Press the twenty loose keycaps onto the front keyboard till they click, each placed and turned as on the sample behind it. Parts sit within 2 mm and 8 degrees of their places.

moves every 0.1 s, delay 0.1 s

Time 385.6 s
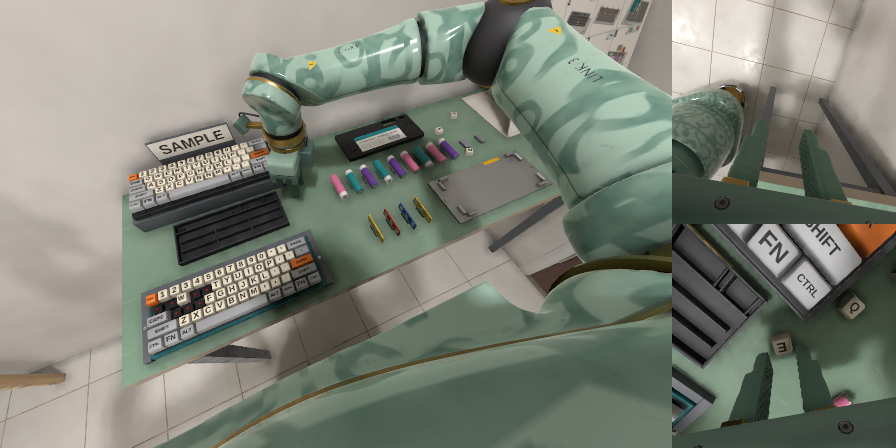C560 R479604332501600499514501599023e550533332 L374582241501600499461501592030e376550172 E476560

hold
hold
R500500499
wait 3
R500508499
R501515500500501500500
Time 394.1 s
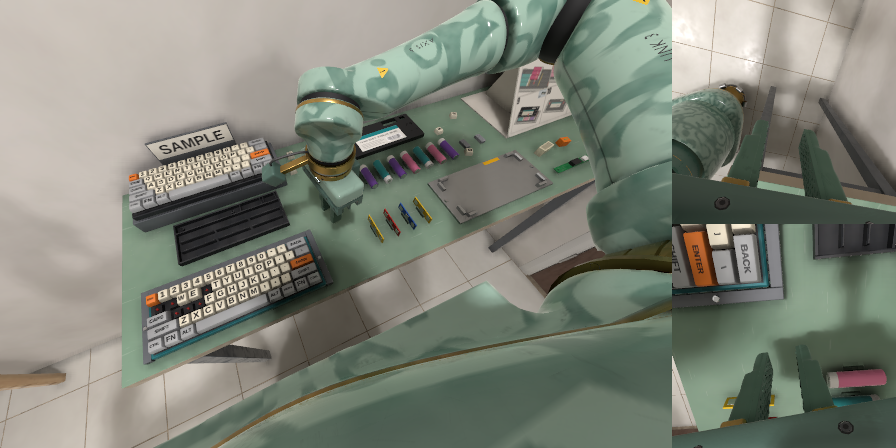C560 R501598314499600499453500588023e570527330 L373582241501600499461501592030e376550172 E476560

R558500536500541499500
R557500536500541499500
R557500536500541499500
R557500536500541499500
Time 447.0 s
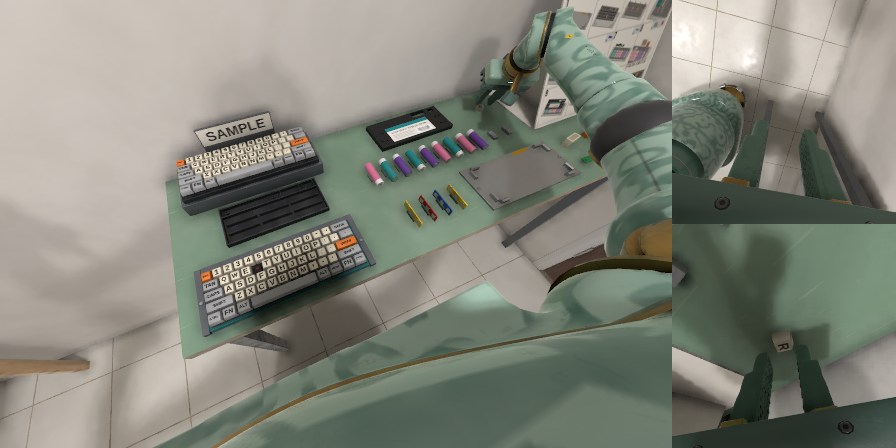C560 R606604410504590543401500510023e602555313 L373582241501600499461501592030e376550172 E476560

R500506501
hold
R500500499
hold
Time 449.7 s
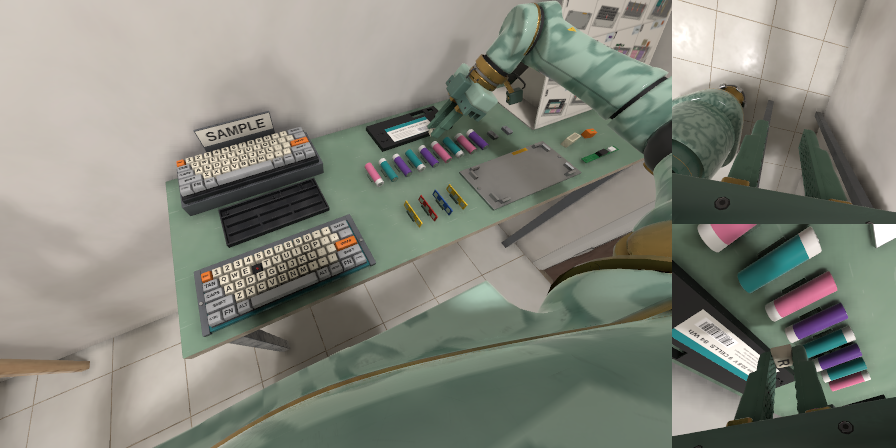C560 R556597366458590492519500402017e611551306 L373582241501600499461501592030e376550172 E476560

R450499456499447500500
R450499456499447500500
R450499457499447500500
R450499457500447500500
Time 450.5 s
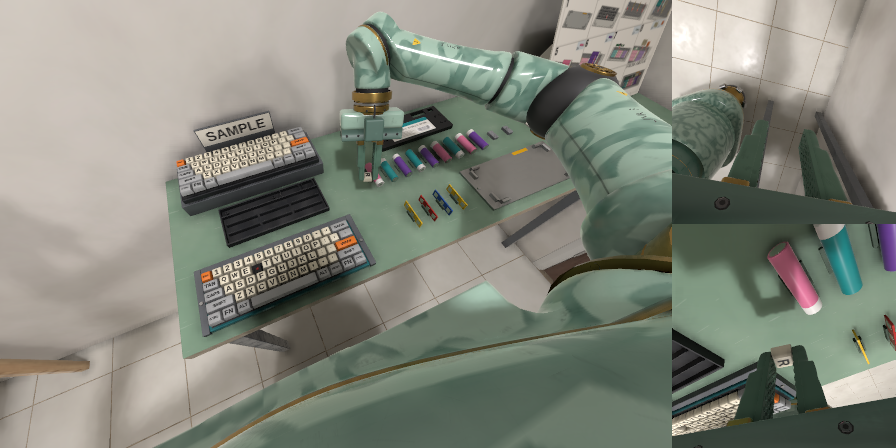C560 R514597331507590456599500515017e577550327 L373582241501600499461501592030e376550172 E476560

R451499456500448501500
R452499456500448501500
R451499456500448501500
R451499456500448500500
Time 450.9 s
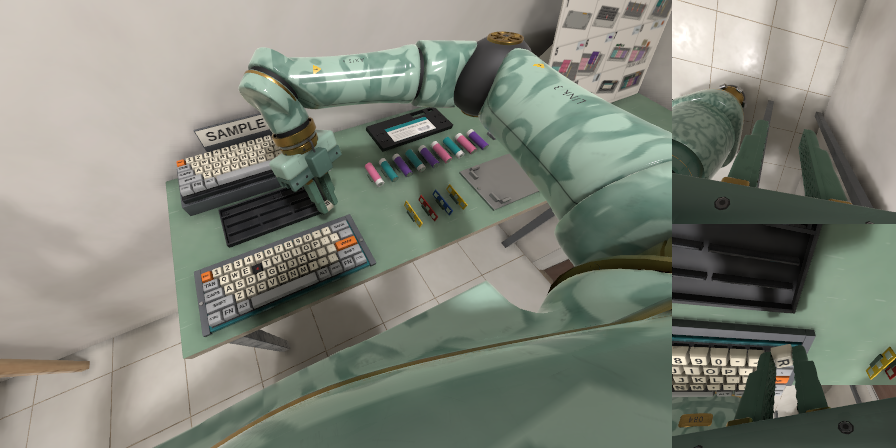C560 R494597313535590473561500579017e547543331 L373582241501600499461501592030e376550172 E476560

R452499455499449500500e426483472
R456500458499452501500e436486468
R461501463499457502500e448487468
R470503473500469501500e464492474
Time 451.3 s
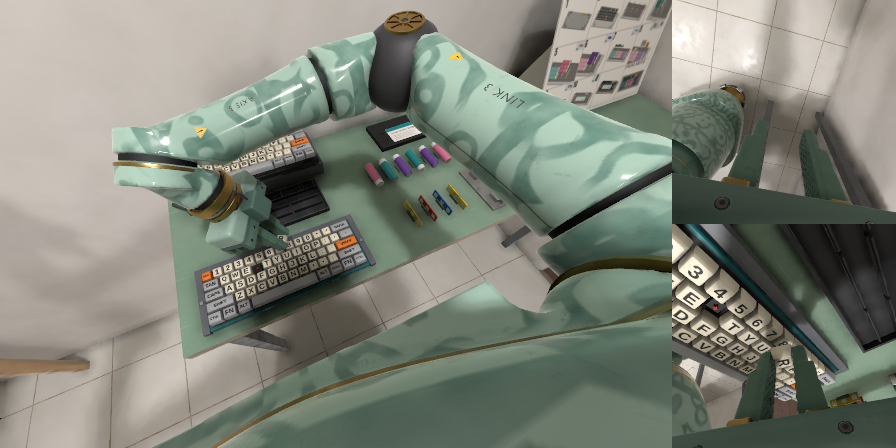C560 R474597296545589503493500600017e516535321 L373583241501600499461501592030e376550173 E476560

R480504482500482501500
R490503490499492501500
hold
hold
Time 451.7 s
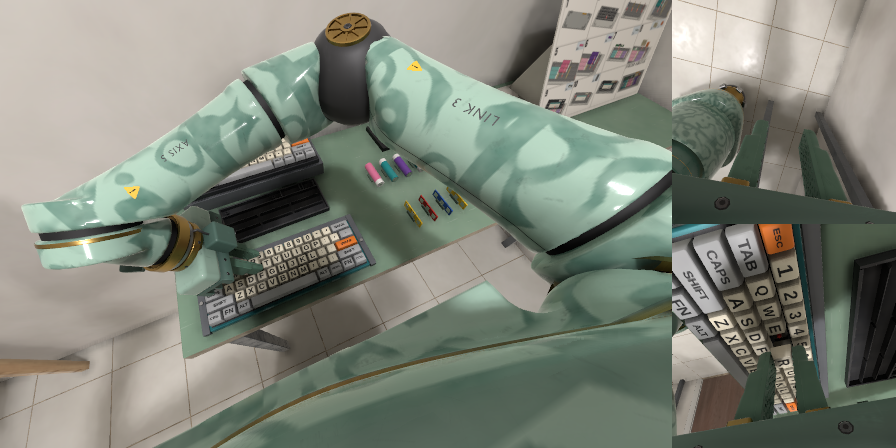C560 R465598288542589517461501592017e504533312 L373582241501600499461501592030e376550173 E476560

hold
hold
R500502500500499500500
R500505500
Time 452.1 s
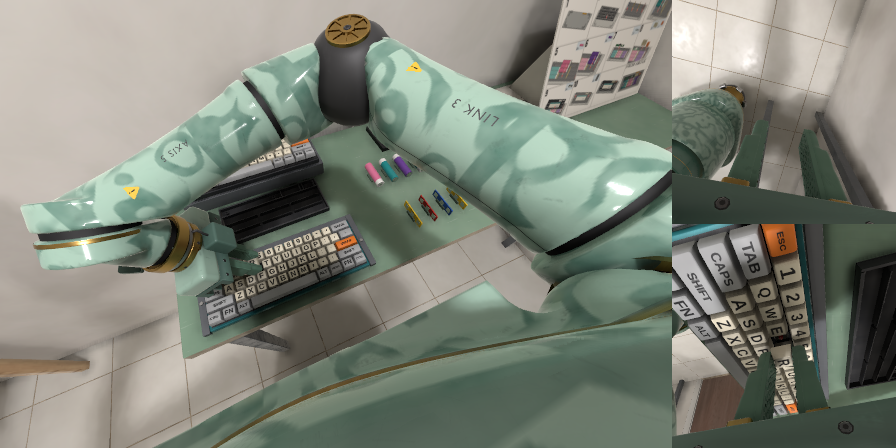C560 R465599287541590517461501592017e504533312 L373582241501600499461501592030e376550173 E476560

R500505500
R500504500500500500510
R500502500500500500505
hold
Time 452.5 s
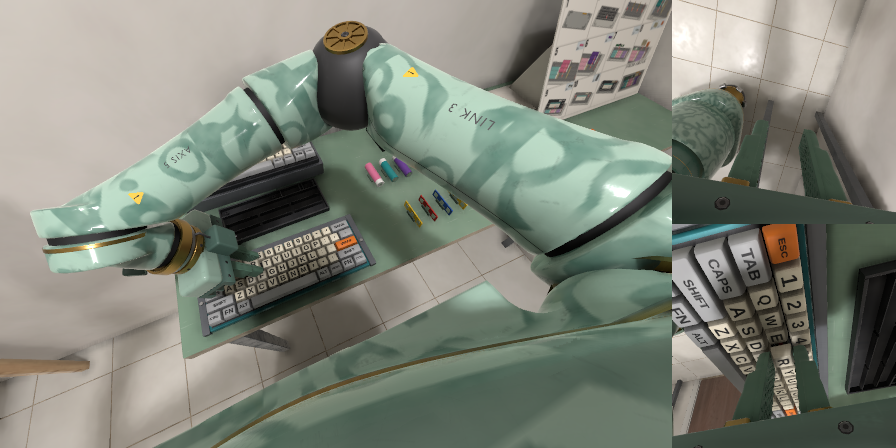C560 R465601288541590517460501592025e504534312 L373582241501600499461501592030e376550172 E476560

hold
R501499499500500501500
R500496499498500506500
R500493500495500512500
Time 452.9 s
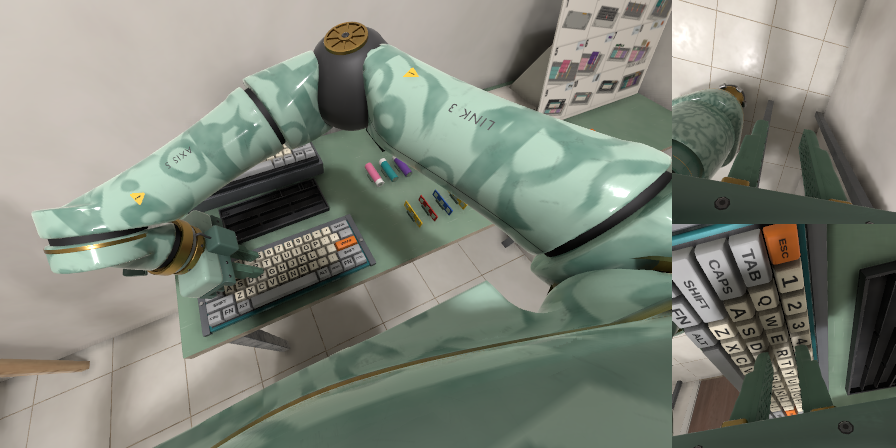C560 R465600287540590517460501592022e504534312 L373582241501600499461501592030e376550172 E476560

R500495500494500514500
R500499500494500514500
R499501499494501514500
R499501499493501514500
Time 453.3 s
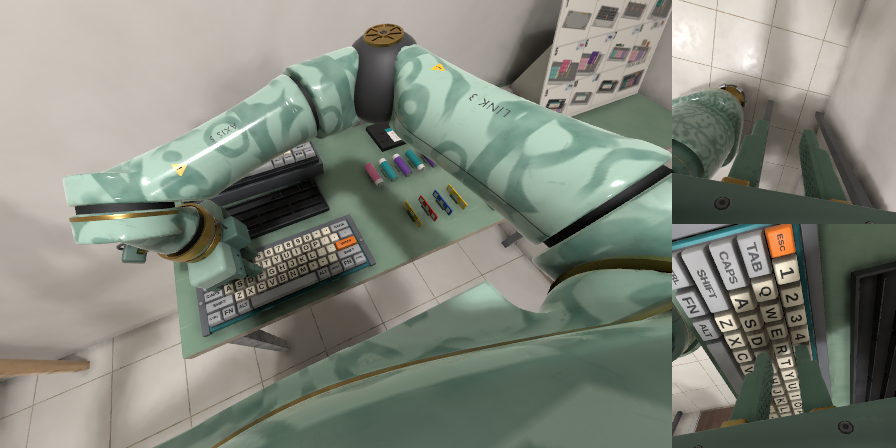C560 R464599287521597509460500592022e513537319 L373582241501600499461501592030e376550172 E476560

R500501500493500514500
R500501500494500513478
R500502500496500509500
R499503500
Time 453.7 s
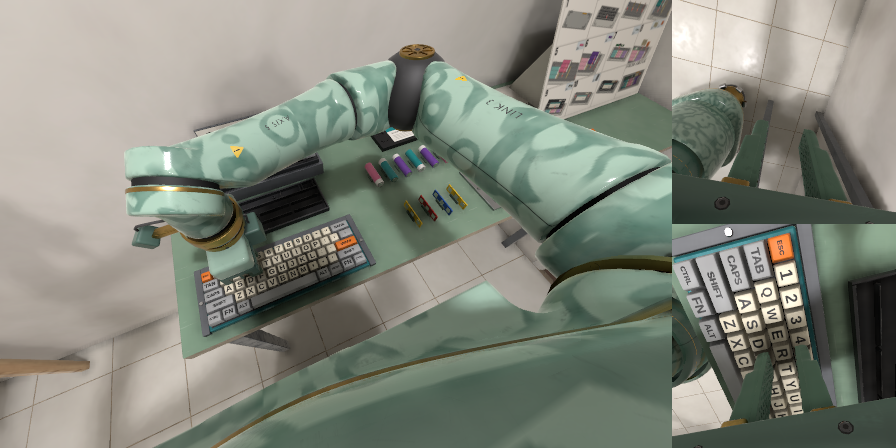C560 R464600287502600500461501592007e524544324 L373582241501600499461501592030e376550172 E476560

R500504499
R500505499
R501508499
R501510500
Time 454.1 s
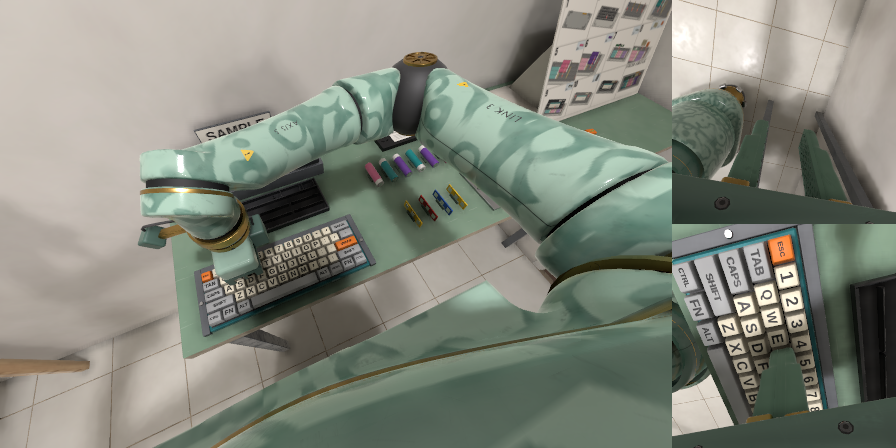C560 R464602287501600499461501592000e526546325 L373582241501600499461501592030e376550173 E476560

R501509500
R500509500
hold
hold
R500502500e500505499
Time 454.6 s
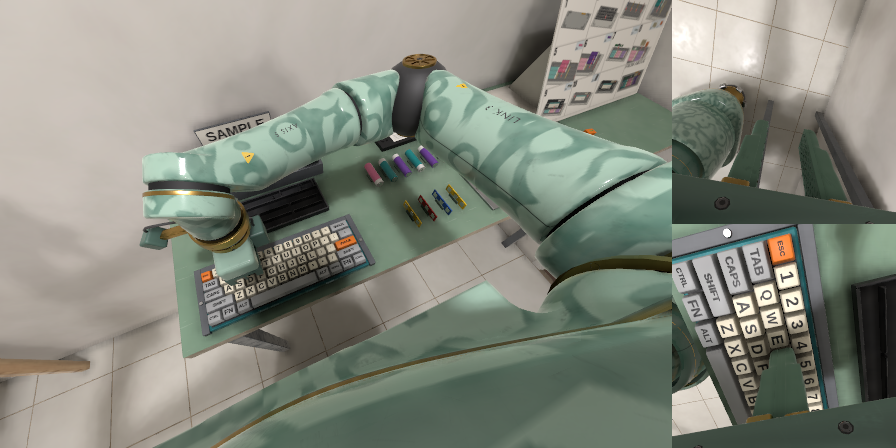C560 R464602287500600500461501592000e525547325 L373583241501600499461501592030e376550173 E476560

R501494500500500500540
R504479502500500500540
R510467505500500500531
R527467514
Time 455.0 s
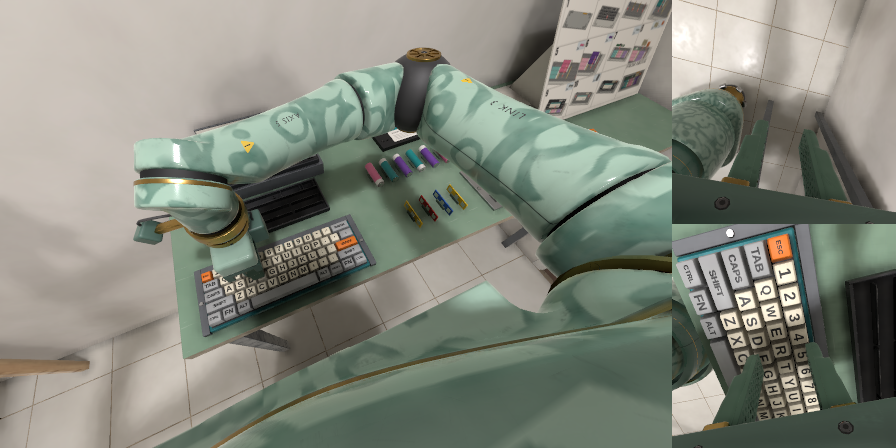C560 R465597288501600500461501592049e526545325 L373582241501600499461501592030e376550172 E476560

R544474524
R555485530500500500500
R559494532e569497511
R561499531
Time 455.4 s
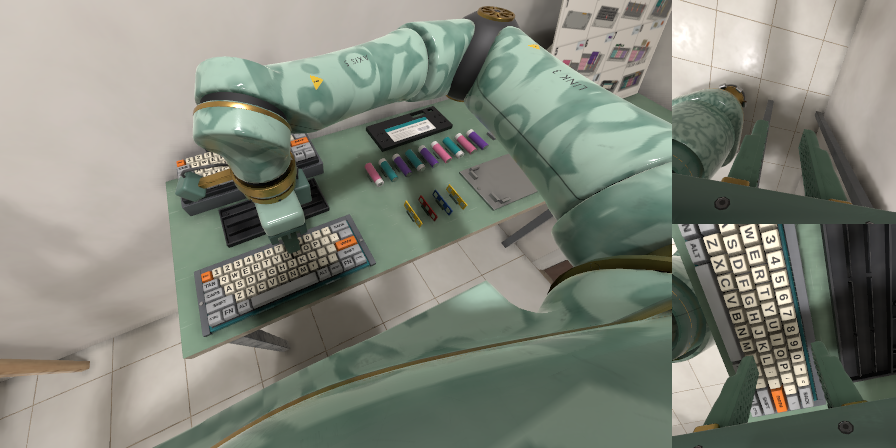C560 R483588297500600500460500592050e543538331 L373582241501600499461501592030e376550172 E476560

R562500530
R563501529
R563501527
R564500525
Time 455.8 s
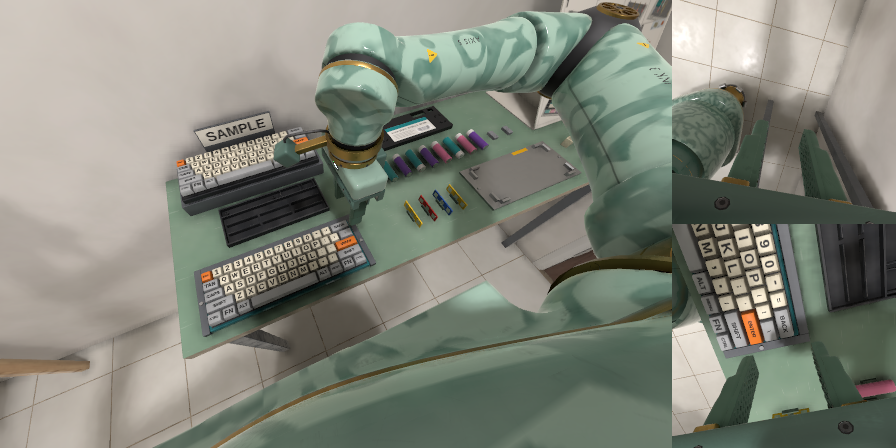C560 R512588311499600499460501592050e582536327 L373582241501600499461501592030e376550172 E476560

R564500524
R565500523
R567500521
R567500519
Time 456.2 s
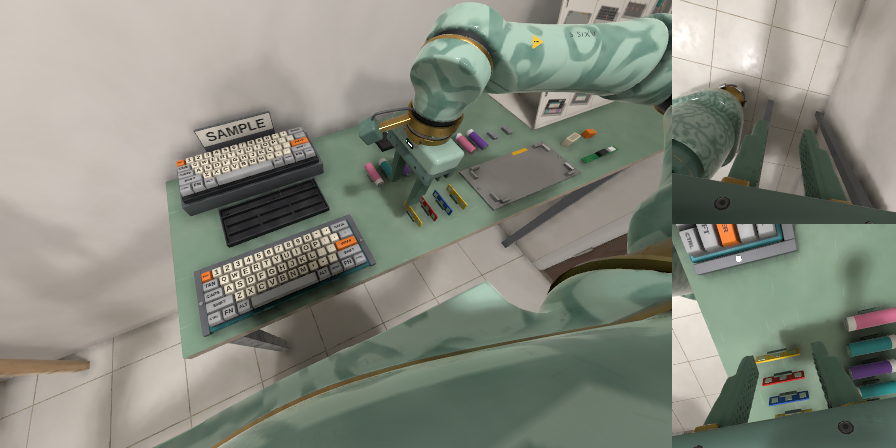C560 R538588320499600499460501592050e610534310 L373582241501600499461501592030e376550172 E476560

R567500517
R567500516
R567500515
R562497513
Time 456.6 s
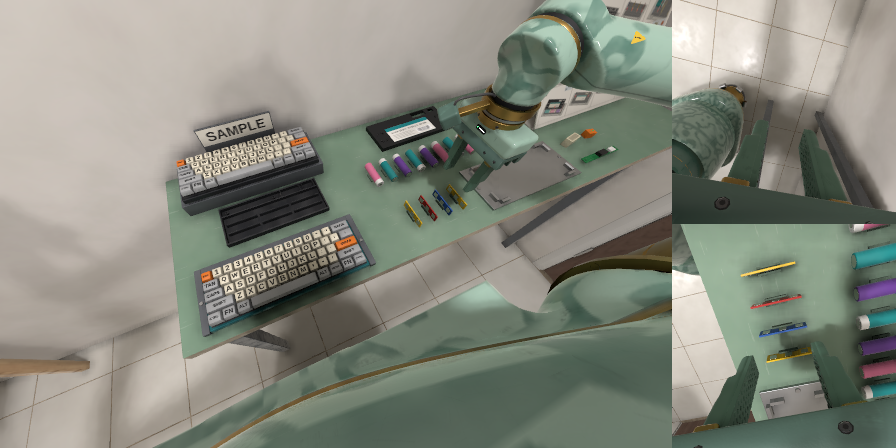C560 R562588325499600499460500592050e624534293 L373582241501600499461501592030e376550172 E476560

R554493511
R538487507
R523485504
R510489502
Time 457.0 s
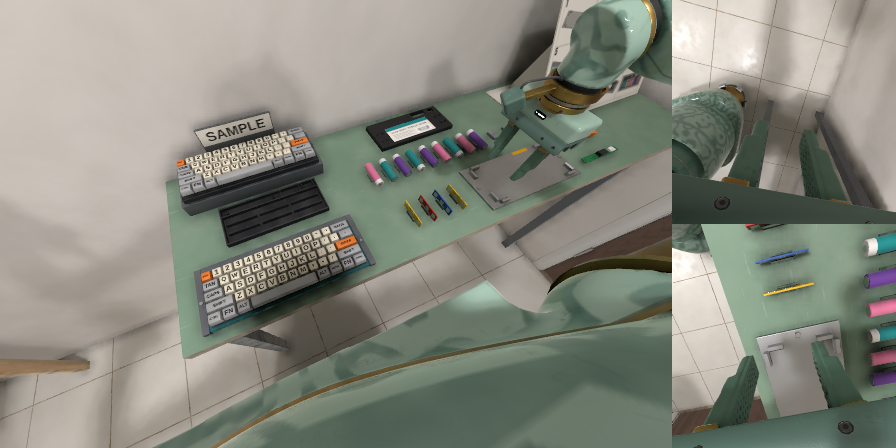C560 R581583329499600499460500592050e631532276 L373582241501600499461501592030e376550173 E476560

hold
hold
hold
hold
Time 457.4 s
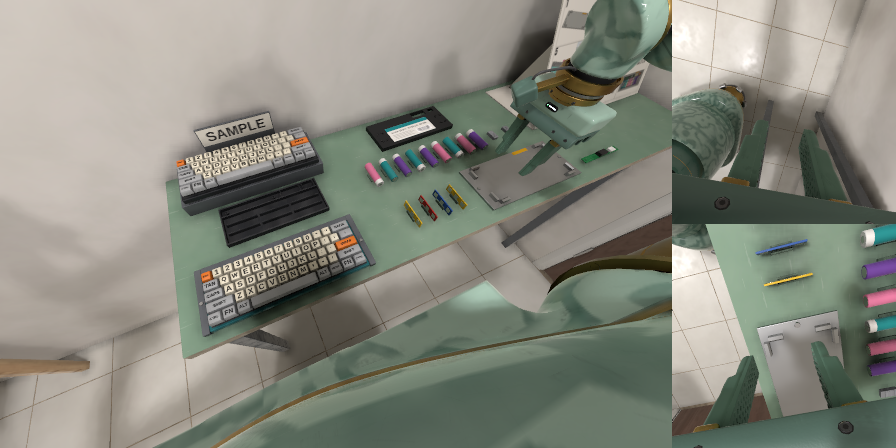C560 R582582329499600499460501592050e631532276 L373582241501600499461501592030e376550172 E476560

hold
hold
hold
hold
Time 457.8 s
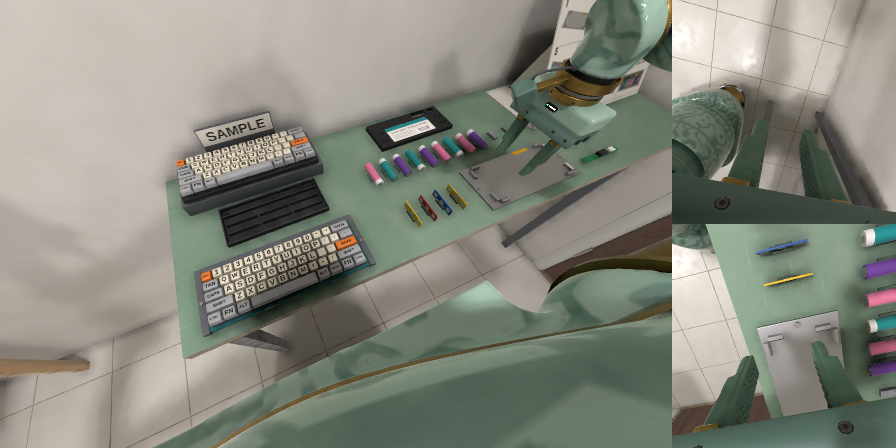C560 R582582329500600499460501592050e631532276 L373582241501600499461501592030e376550173 E476560

hold
hold
hold
hold
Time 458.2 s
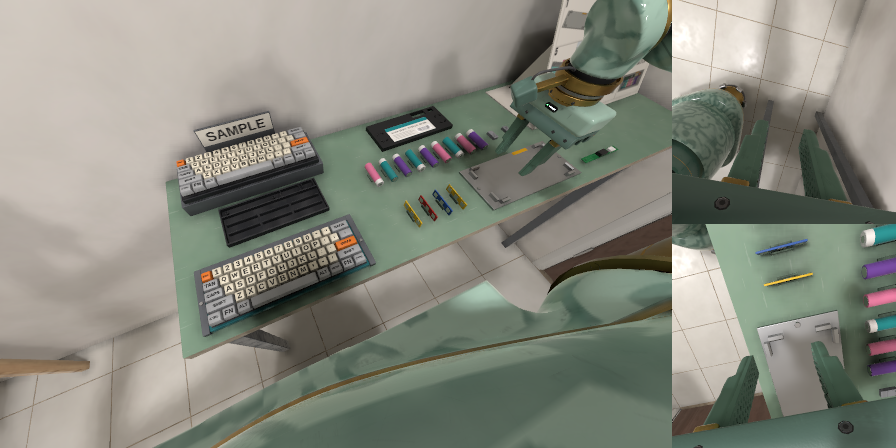C560 R582582329500600499460501592050e631532276 L373582241501600499461501592030e376550173 E476560

done
